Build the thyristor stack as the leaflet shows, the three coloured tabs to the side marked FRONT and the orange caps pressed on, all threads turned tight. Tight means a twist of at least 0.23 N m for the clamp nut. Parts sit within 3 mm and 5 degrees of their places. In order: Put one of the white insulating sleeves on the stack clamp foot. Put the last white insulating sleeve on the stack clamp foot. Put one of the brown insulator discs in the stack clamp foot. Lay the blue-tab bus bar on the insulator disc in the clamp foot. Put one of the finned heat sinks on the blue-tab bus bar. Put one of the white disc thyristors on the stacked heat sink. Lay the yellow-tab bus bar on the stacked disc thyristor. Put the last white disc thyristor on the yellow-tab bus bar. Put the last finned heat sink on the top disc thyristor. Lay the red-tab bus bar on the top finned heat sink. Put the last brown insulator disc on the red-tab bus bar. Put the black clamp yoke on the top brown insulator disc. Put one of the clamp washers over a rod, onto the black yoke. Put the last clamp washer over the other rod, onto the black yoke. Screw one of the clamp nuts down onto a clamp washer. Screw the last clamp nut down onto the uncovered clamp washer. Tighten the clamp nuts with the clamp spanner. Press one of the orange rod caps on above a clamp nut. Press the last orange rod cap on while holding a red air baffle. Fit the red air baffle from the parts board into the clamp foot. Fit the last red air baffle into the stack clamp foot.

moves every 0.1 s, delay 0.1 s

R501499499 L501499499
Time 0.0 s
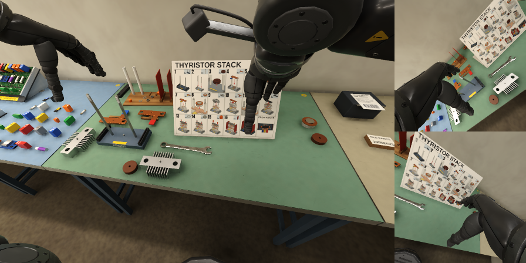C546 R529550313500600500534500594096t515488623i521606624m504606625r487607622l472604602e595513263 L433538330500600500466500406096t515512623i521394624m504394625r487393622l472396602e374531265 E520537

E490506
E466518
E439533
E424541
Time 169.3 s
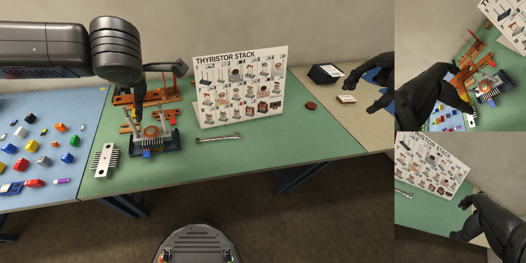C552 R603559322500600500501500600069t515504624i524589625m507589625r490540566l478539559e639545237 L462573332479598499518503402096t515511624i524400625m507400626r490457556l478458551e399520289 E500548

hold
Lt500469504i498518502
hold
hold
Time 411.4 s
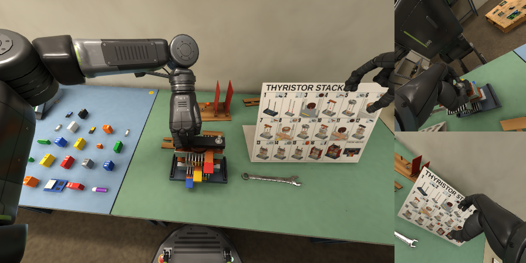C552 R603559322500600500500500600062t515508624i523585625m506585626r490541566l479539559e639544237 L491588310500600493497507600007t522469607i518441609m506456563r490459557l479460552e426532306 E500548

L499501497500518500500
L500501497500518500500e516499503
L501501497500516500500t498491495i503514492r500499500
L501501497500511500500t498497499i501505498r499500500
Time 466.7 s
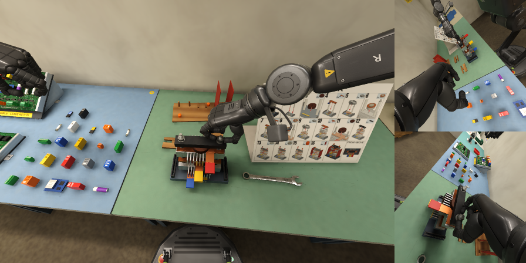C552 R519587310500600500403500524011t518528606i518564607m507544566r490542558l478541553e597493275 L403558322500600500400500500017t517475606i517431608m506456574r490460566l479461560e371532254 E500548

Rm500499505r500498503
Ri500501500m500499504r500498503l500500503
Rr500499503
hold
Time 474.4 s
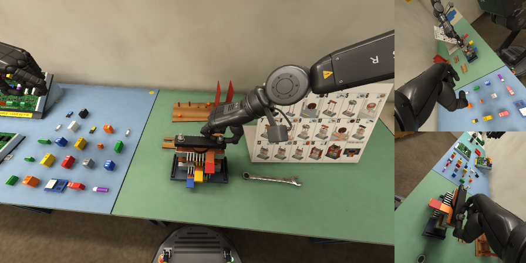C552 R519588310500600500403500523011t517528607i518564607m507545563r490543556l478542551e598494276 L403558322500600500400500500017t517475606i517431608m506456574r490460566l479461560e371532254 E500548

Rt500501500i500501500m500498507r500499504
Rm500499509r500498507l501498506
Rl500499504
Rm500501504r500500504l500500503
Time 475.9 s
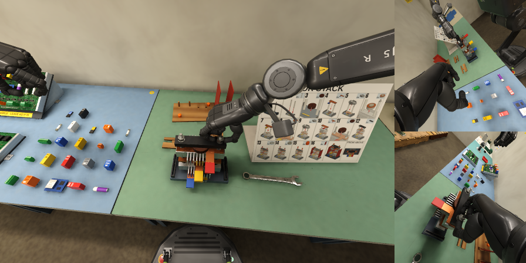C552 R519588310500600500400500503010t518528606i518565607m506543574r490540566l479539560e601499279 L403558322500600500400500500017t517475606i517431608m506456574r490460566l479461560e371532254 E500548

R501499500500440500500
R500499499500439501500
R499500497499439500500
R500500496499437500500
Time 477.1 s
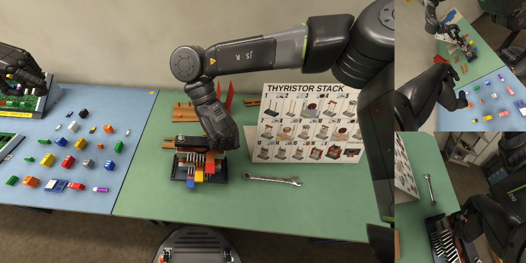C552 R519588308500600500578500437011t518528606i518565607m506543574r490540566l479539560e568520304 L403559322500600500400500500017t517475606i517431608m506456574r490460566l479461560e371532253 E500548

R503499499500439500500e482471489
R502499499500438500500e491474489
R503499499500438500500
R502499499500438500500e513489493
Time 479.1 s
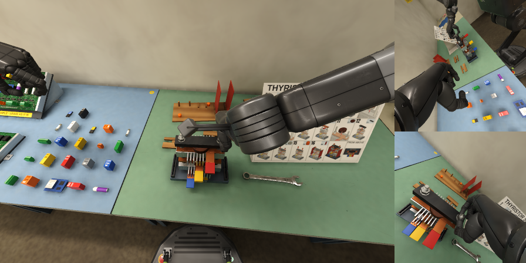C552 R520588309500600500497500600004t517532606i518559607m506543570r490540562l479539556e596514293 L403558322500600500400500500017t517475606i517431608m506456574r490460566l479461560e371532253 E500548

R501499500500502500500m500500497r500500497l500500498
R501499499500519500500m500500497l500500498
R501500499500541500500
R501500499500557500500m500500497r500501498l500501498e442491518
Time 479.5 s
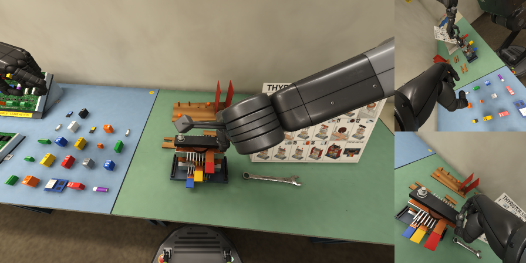C552 R520588309500600500520500598003t517533606i518559608m506543566r491540559l479540553e588512296 L403558322500600500400500500017t517475606i517431608m506456574r490460566l479461560e371532254 E500548

R500500498500562500500e442488512
R501500498500563500500e447486505
R501500498500563499500t502508496m500501499r499501499l500501499
R500500498500564499500e466500505
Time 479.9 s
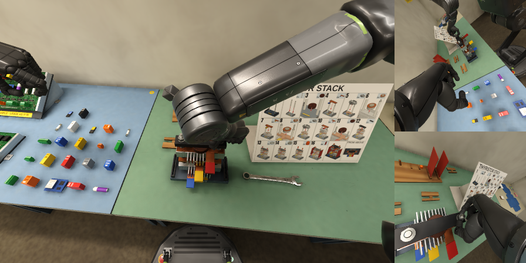C552 R520588309500600500585500553003t517533606i518559608m506543564r491541557l479541552e569508299 L403558322500600500400500500017t517475606i517431608m506456574r490460566l479461560e371532254 E500548

R500500499499564500500
R500500499500563500500m500501499r500501499l500501499
R500500499500563500500e495509505
R500500500500562500500
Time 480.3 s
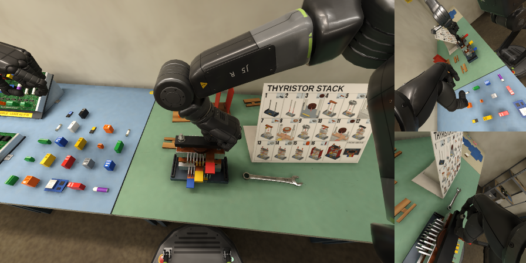C552 R519588308501600500596499472004t517533606i518559607m506545563r490542556l478542551e563511302 L403559322500600500400500500017t517475606i517431608m506456574r490460566l479461560e371532254 E500548

R499500500500562501500
R500500500500563501500
R500500500500563500500
R500500501500563500500
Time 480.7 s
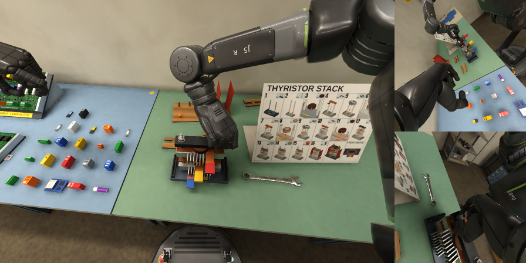C552 R519588309500600500545500411004t517533606i518559607m506545563r490542556l478542551e570514302 L403559322500600500400500500017t517475606i517431608m506456574r490460566l479461560e371532254 E500548

R500500501500563500500
R501500501501563501500
R501500501501562500500
R501500501500563500500
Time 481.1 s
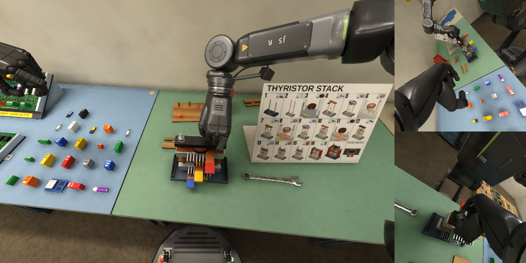C552 R518588309501600500475500403004t517533606i518559607m506545563r490542556l478542551e581515300 L403559322500600500400500500017t517475606i517431608m506456574r490460566l479461560e371532254 E500548

R502500501500562500500e541484472
R502500501501563501500e541484468
R503500500501562500500e537485467
R502500500501562500500e526479467
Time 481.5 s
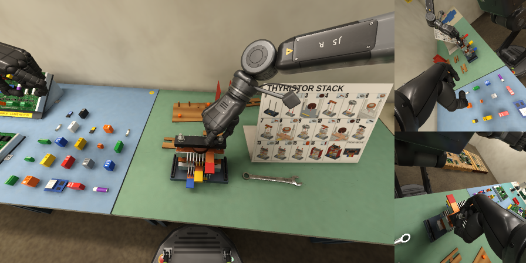C552 R519588310501600500408501462004t517533606i518559607m506545563r490542556l478542551e600508287 L403558322500600500400500500017t517475606i517431608m506456574r490460566l479461560e371532254 E500548

R502500500501561500500i501493497r500501500
R502500500501545501500t501503499i501497499
R501500499501523501500t500499500i500500501r500499500
Ri500501500r500499500
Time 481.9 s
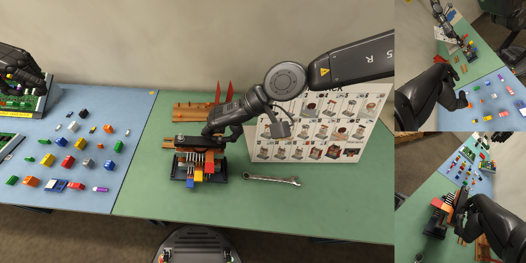C552 R519588310500600500402500519004t517533606i518560607m506545563r490543556l478542551e600497278 L402558322500600500400500500017t517475606i517431608m506456574r490460566l479461560e371532254 E500548

Rt500498500i499502500
Rt500498499i499503500
Rt500496500i499504500
hold
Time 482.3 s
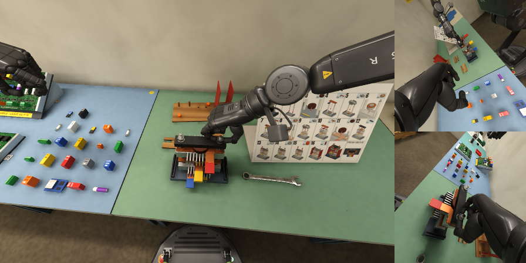C552 R519588310500600500402500522008t517530606i518562607m506545563r490542556l478542550e598495277 L403558322500600500400500500017t517475606i517431608m506456574r490460566l479461560e371532253 E500548

R501499500m500500501l500500501
hold
hold
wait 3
R500499499500492500500
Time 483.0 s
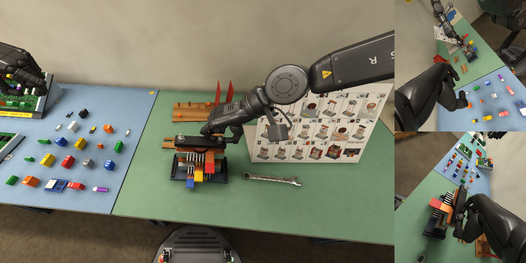C552 R519588310500600500402500521012t517527607i518565607m506545564r490542556l478542551e598495277 L403558322500600500400500500017t517475606i517431608m506456574r490460566l479461560e371532254 E500548

R500500499500483500500t500501500r500500501
R500500499499466500500m500499503r500500503l500500501
R501500500499451500500m500499506r500499503l501497503
R501499500499441501500
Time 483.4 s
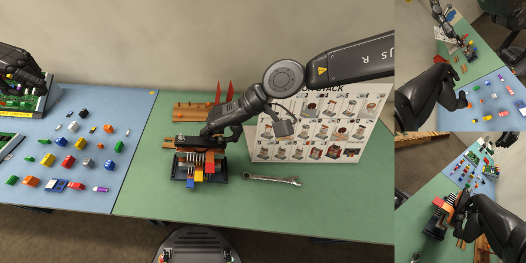C552 R519588310501600500400501500012t517528606i518565607m506545564r490542557l478542552e603503281 L403558322500600500400500500017t517475606i517431608m506456574r490460566l479461560e371532254 E500548

R500499499500438501500i500501501m500500504r500500502l501498503
R499499497500438501500m500500502r500500502l500500503
R500500497500438500500l500500501e458515530
R501500497499438500500r500500502l500500501
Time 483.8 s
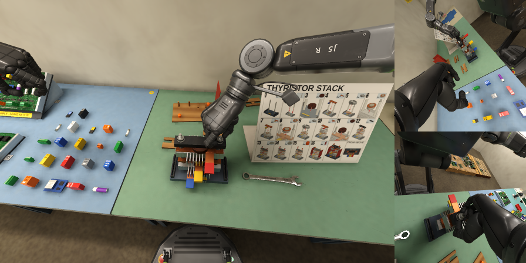C552 R518588310500600500429500430011t517528607i518565608m506544570r490541560l479539555e597518294 L402558322500600500400500500017t517475606i517431608m506456574r490460566l479461560e371532253 E500548

R502500497500438500500
R502500497500438500500
R502500497500439500500e456500512
R502500498500439499500
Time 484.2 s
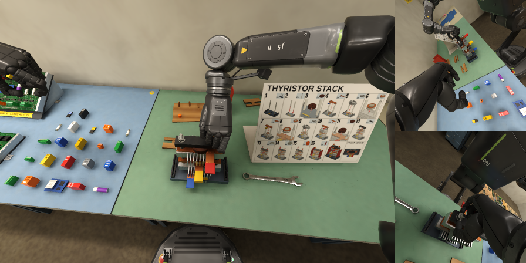C552 R518588309499600500503500400011t517528607i518565608m506544570r490541562l478539556e581522303 L403559322500600500400500500017t517475606i517431608m506456574r490460566l479461560e371532253 E500548

R503500498501439499500
R503499498501438500500e473492501
R503499498501439500500e477480495
R503499499500438500500e481471490
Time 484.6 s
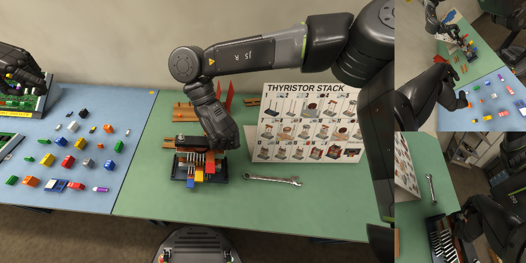C552 R519588308500600500574500433011t517528607i518565607m506544570r490541562l478539556e569520305 L403558322500600500400500500017t517475606i517431608m506456574r490460566l479461560e371532253 E500548

R503500499500438500500e488471488
R503500499500439500500
R503500500500439500500i499500500
R502500501500439500500e519491494
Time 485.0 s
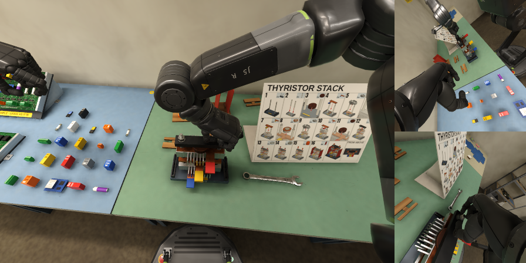C552 R520588309500600500600500507011t517528607i518565607m506544570r490541562l478539556e565511301 L403558322500600500400500500017t517475606i517431608m506456574r490460566l479461560e371532254 E500548

R502500501500439500500
R501499500500439501500
R501499500500439501500
R501500501500439501500
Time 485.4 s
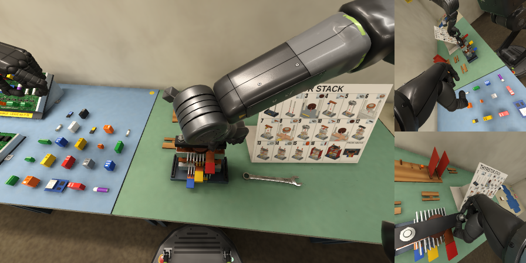C552 R520589309500600499556501583011t517528606i517565607m506544570r490541562l478539556e580509298 L403559322500600500400500500017t517475606i517431608m506456574r490460566l479461560e371532254 E500548

R501500501500438500500t501503500i500498501m500500504r500499504l501500503
R501500501500438500500t500505500i500495501
R501499501501442500500i500500501
R501499501501461501500t500502499i501497498
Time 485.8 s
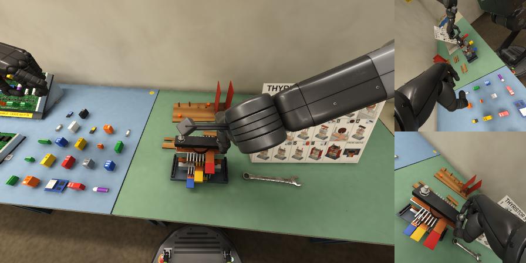C552 R519589310501600499478501598009t518530607i517565609m506544574r491540566l479539559e603516290 L403559322500600500400500500017t517475606i517431608m506456574r490460566l479461560e371532254 E500548

R501500499500485501500t501505497i502493495m500500497r500500497l500500498
R500500499500518500500t500507496i502488493
R500499498500540500500i502489494l501500497e460485520
R500498498501537500500m500500497r500500497l501500498
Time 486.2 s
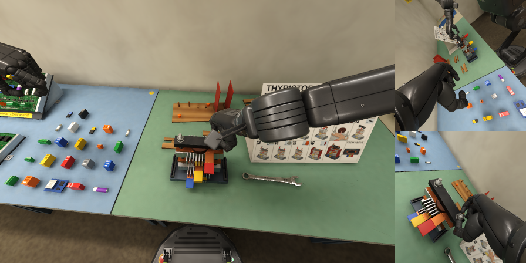C552 R519589310500600499470501595008t517531606i517565608m506544571r491540563l479539557e601516291 L402559322500600500400500500017t517475606i517431608m506456574r490460566l479461560e370532253 E500548

Rt502507497m500500497l501501498
R501498499500506500500t503508497i502490495m500500497r500500497l500500498
Rm500500497r500500497l500500498
hold
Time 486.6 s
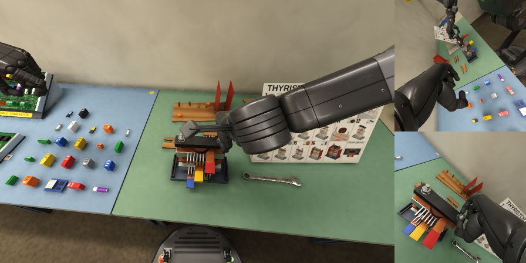C552 R520588309500600500494500600007t516531606i518564608m507544569r491540561l479540555e597514293 L403559322500600500400500500017t517475606i517431608m506456574r490460566l479461560e371532253 E500548

Rm500500497r499501497l500500498
R500499498500513500500m500500497l500501498
R501499498500535500500m500500497
R501499498500554500500m500501498r500501499l500501499e443489518
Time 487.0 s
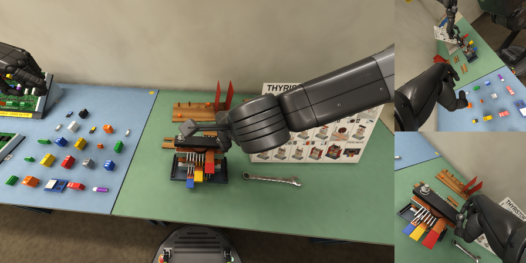C552 R520588309500600500498500600007t516532606i518564608m507544565r490540558l479540553e595514294 L402558322500600500400500500017t517475606i517431608m506456574r490460566l479461560e371532253 E500548

R500499498500563499500t502509496i501493497r500501499l500501499
R500499499500564499500i501494498m500501499
R500499499500565499500r500501499l500501499e455503511
R500499499500565499500r500502499e461494503
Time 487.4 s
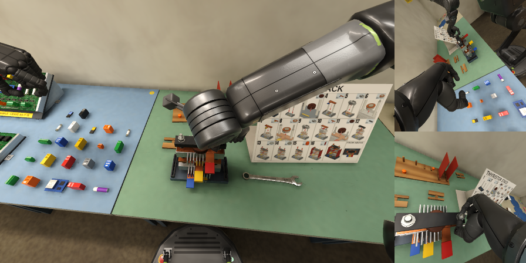C552 R520589309499600499573501568004t516533606i519560606m507545563r490541557l478541551e572512301 L403559322500600500400500500017t517475606i517431608m506456574r490460566l479461560e371532254 E500548

R500499499500564499500e468493500
R500499500500564499500
R500499500500565499500e489506504
R500500500500565499500
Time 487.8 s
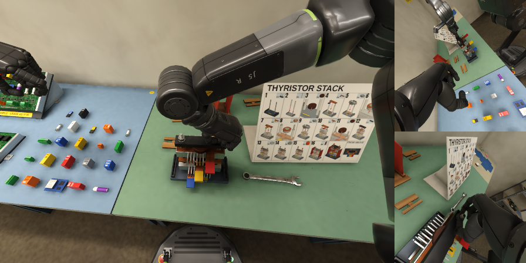C552 R519588308500600500600500493004t516533606i519560606m507545563r490543556l478542551e564511302 L403558322500600500400500500017t517475606i517431608m506456574r490460566l479461560e371532254 E500548

R500499500500564500500
R500499500500564500500
R501499500499564500500
R501499501499565500500
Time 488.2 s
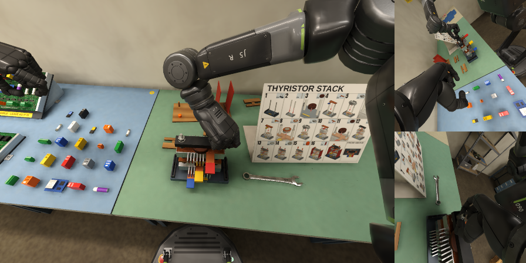C552 R519589309500600500570500429004t516533606i519560606m507545563r490543556l478542551e566514302 L403559322500600500400500500017t517475606i517431608m506456574r490460566l479461560e371532253 E500548

R501499500500564500500
R501499501500564500500
R502499500500563500500
R502499500500564501500
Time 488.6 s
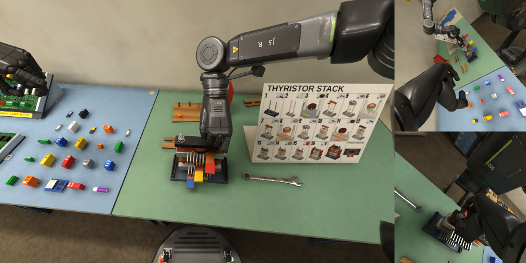C552 R518589309501600500484500401004t516533606i519560606m507545563r490543556l478542551e584515299 L403559322500600500400500500017t517475606i517431608m506456574r490460566l479461560e371532253 E500548

R502499500500564501500e543485473
R502499500500564501500
R502499500500564500500e539484467
R502500500501563500500e533486468
